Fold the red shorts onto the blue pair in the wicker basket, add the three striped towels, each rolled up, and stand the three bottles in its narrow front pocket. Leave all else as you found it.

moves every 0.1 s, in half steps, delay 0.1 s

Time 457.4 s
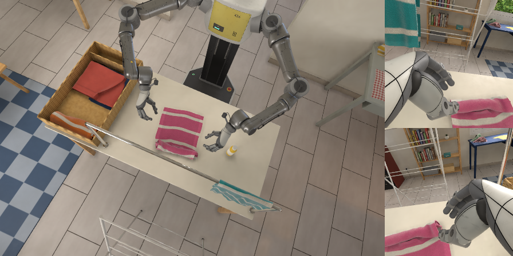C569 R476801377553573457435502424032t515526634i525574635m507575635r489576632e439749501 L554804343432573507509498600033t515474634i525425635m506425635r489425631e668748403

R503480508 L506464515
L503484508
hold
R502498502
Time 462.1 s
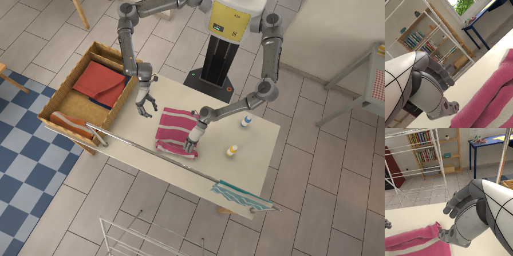C569 R476798378553573457436502424032t515526634i525574635m507575635r489576632e439748501 L531830339486591462544540580033t515474634i525425635m506425635r489425631e625752399

L508506501505486507500e486504502
L504502501
L502498500500498500500
hold
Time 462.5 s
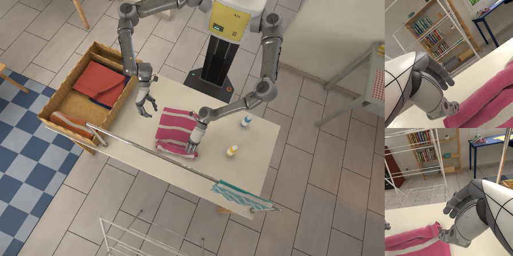C569 R476798378553573457436502424032t515526634i525574635m507575635r489576632e439748501 L531832339485592464535539585033t515474634i525425635m506425635r489425631e624752399

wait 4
L504498501
hold
hold
hold
R504498501500500498500
R510498499499504494500
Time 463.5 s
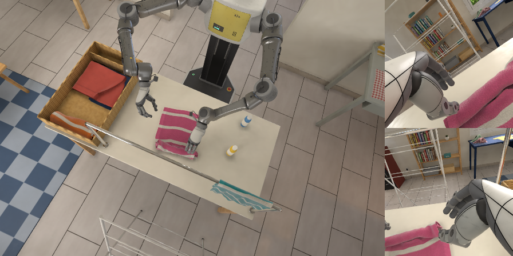C569 R476797378553573457436502424032t515526634i525574635m507575635r489576632e439748501 L532832339486592464535539585033t515474634i525425635m506425635r489425631e624752399

R516496498500506484500e506506489
R525494495500510474500e506504487
R532492490501514464500e509508481
R538492487503518454500e508508483
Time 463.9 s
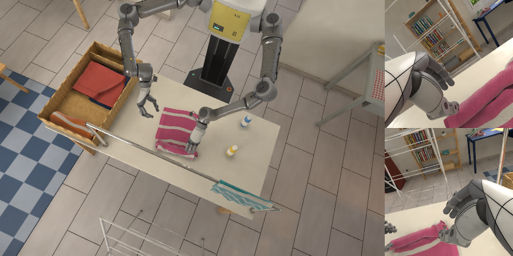C569 R480797377561564454432513428032t515526634i525574635m507575635r489576632e439749500 L532832339486592464535539585033t515474634i525425635m506425635r489425631e624753399

R541488484504522446500e511510479
R543486484507526438500e511510479
R541486480510530431500e514514476
R540484475511534423500e516516472
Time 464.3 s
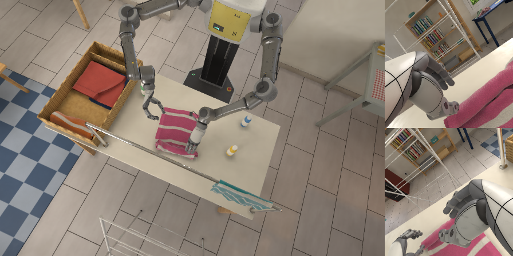C569 R489793372574536443433546442032t515526634i525574635m507575635r489576632e441750496 L532832339486592464535539585033t515474634i525425635m506425635r489425631e624752399

R536484475514538415500e516516474
R530486472517540409500e518518470
R522492471520544406500e518516472
R518498470524548400500e520518471
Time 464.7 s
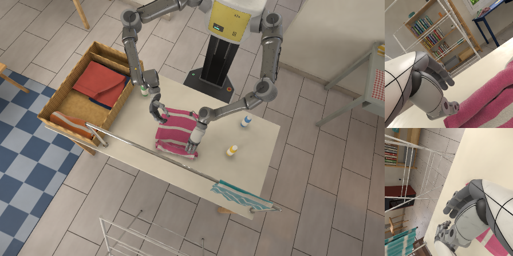C569 R495789365565496424466588466032t515526634i525574635m507575635r489576632e444752491 L532832339486592464535539585033t515474634i525425635m506425635r489425631e624752399

R512504469527550397500e523520469
R506512471529550395500e525524467
R502520472531552393500
R499528476533554394500
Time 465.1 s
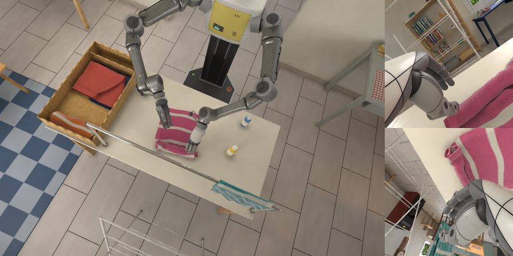C569 R495791357519480404534593487032t515526634i525574635m507575635r489576632e449754485 L532832339486592464535539585033t515474634i525425635m506425635r489425631e624752399

R499536478533554394500
R499542482531556395500
R500546486531556397500e526520473
R502548488529556399500e529518470
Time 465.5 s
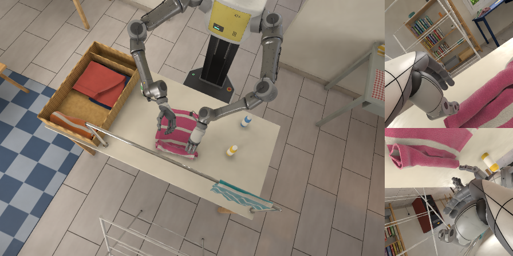C569 R492801351471511405587544478032t515526634i525574635m507575635r489576632e453757479 L532832339486592464535539585033t515474634i525425635m506425635r489425631e624752399

R503548490526556403500e528516472
R505548493525556409500e528516474
R505546495522554414500e525514477
R505542497520554420500e525514477
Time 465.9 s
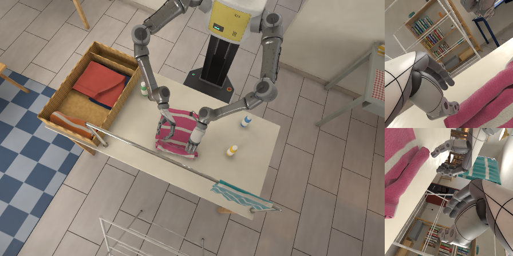C569 R491814349459557429581487443032t515526634i525574635m507575635r489576632e458759474 L532832339485592464535539585033t515474634i525425635m506425635r489425631e624752399

R507538497516552428500e525514479
R504534499514550433500e523510483
R502532500510546441500e523512481
R500526498507542451500e523510481
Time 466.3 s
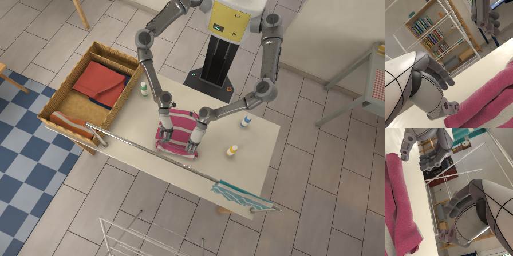C569 R492824349475583451537462416032t515526634i525574635m507575635r489576632e462760470 L532832339485592464535539585033t515474634i525425635m506425635r489425631e624752399

R502522500506536456500e518508486
R500516500505530464500e516506488
R500514502504526472500e516506488
R500510502503520480500e513506492
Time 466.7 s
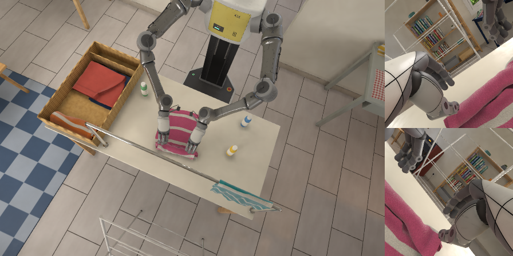C569 R493830349491591460501460408032t515526634i525574635m507575635r489576632e465761468 L532832339485592464535539585033t515474634i525425635m506425635r489425631e624752399

R500506502502514488500e514508490
R500502502501508494500
hold
hold
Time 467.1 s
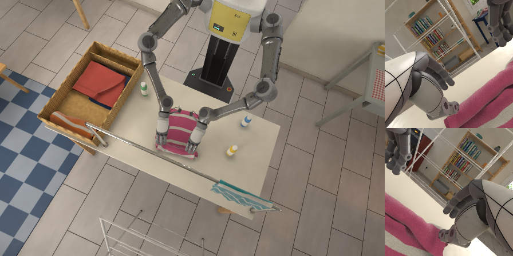C569 R493832349496592462489461408032t515526634i525574635m507575635r489576632e466761468 L532832339485592464535539585033t515474634i525425635m506425635r489425631e624752399

hold
Lt500499500i500498500
Lt503484500i501483501m500490503r500497501
Lt507462494i503455494m500471505r499483503
Lt512440480i504436479m499435493r496451497
Lt513440470i502447475m498426475r494438484
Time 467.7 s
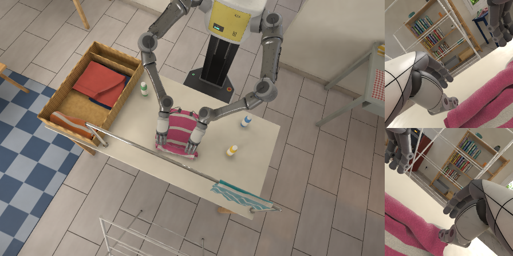C569 R493832349496592462489461408032t515526634i525574635m507575635r489576632e466761468 L532832339485592464535539585034t519448632i527393634m506404640r488413634e624752399

Lt510458472i501470480m498446473r494446476
Lt505480484m499476482
Lt502493493i501492492m500492492r498488490
Lr499492493
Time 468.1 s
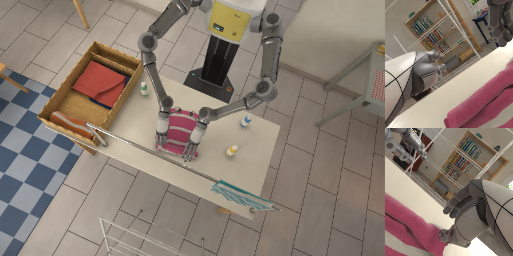C569 R493832349496592462489461408032t515526634i525574635m507575635r489576632e466761468 L532832339485592464535539585037t530397603i529350610m505337613r482350611e624752399

Rt500501500i500503500
Rt502510500i501517501m500510503r499503501
Rt507539494i503550492m500533504r499516503
Rt513564478i503563481m499567492r496548496
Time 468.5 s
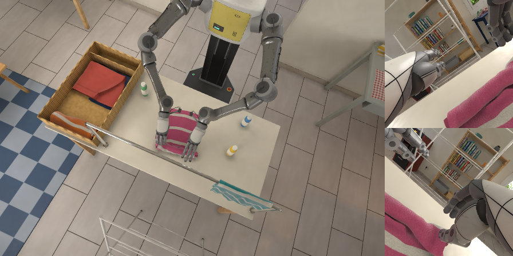C569 R493832349496592462489461408035t516532634i525586636m507581638r489578632e466761468 L532832339485592464535539585040t530396602i529345605m505335610r481344606e624752399

Rt513562471i502554474m498575473r494562484 Lr500500499
Rt509540474i501531477r494555476
Rt504516487i501514486m499522482 Lr500500499
R502498502t502508491i501506493m499507493 Lr500501500
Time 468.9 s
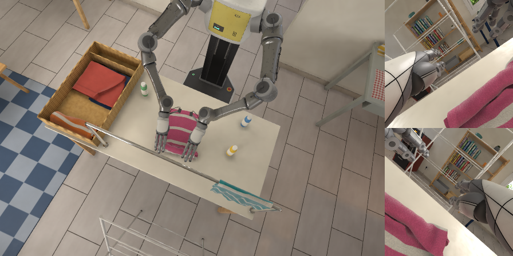C569 R493831349496592462489461408041t529599607i528651609m505661615r482646615e466761468 L532832339485592464535539585040t530396602i529345605m505335610r481346609e624752399

Rr499507493 Lr500497496
Ri500501499m500502498 B502500500
B510500500
B520500500
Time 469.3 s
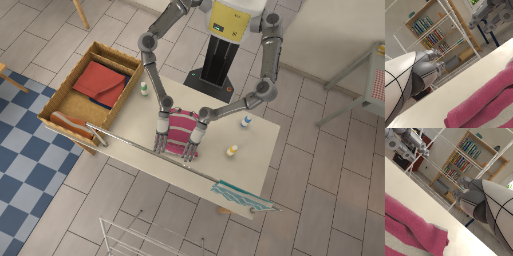C569 R493831349496592461489461409039t530605601i529655605m505665610r481656606e465762466 L532831338485592463535539585040t530396602i529345605m505335610r482347610e624752397

Rr500500499 L499504496502500500500 B528500499
B531500499
B528500500
B519500500
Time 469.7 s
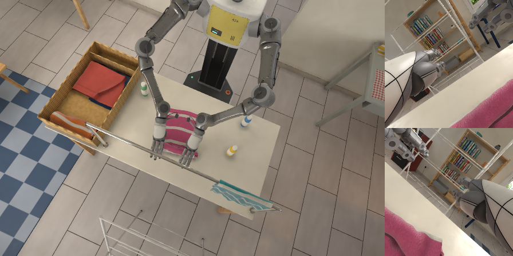C569 R487832336496592462489462408039t530605601i529655605m505665610r481656605e460762455 L526833326485592464535538585040t530396602i529345605m505335610r482347610e619753386

L505488511
hold
hold
hold
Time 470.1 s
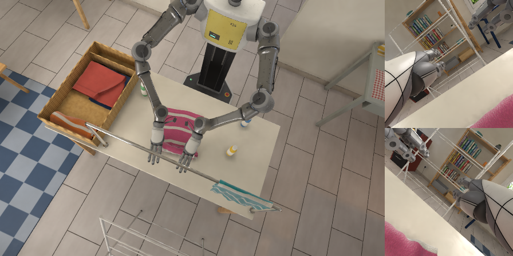C569 R487831335495592461489461409039t530605601i529655605m505665610r481656605e459761453 L526831325485592464535539585040t530396602i529345605m505335610r482347610e618752384

hold
hold
hold
hold
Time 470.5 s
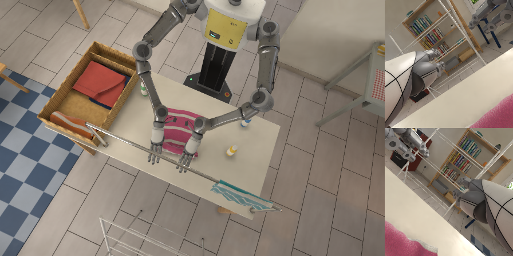C569 R486832334496592462489462408039t530605601i529655605m505665610r481656605e460761453 L525832324485592464535539585040t530396602i529345605m505335610r482347610e618752384

R508512501 L504514501
R513534494 L505536497
R520554487 L505554491
R524562485 L508564489e480554515
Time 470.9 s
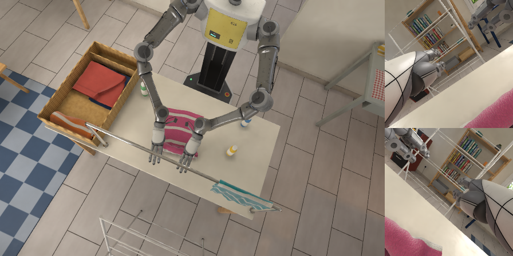C569 R488837333496592462489461408039t530605601i529655605m505666610r481656605e464768452 L526837323485592464535539585040t530396602i529345605m505335610r482347610e617759386

R524562489 L507564493e481556520
R519554493 L505556495e481556521
R512548498 L504550499e481550521
R508544499498500502500 L504546499e477546519
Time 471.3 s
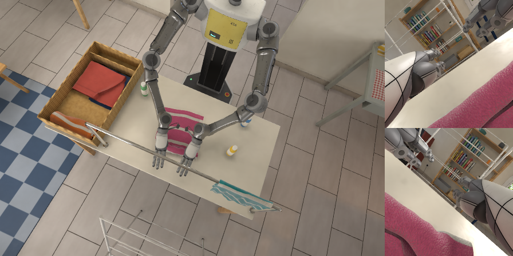C569 R493850330496592462489462408039t530604601i529655605m505666610r481656605e475780450 L527851321485592465535538585040t530396602i529345605m505335610r482347610e614769389

R504540501 L502540500
R502538502498500500500 L502538502
R502528502 L502530502
R501520506 L501522504
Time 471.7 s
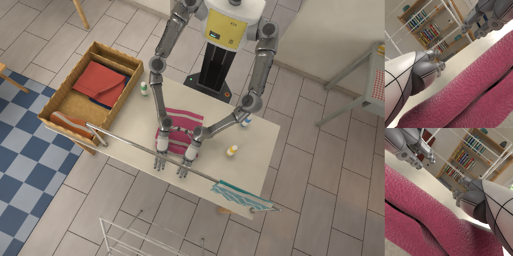C569 R493860330495592461490461408039t530604601i529655605m505666610r481656605e483789451 L527861321485592464535538585040t530396602i529345605m505335610r482347610e611777393

R504508515 L504508513
R507496525 L507498525
R507490533e464486511 L508492531
R509490538 L509492536
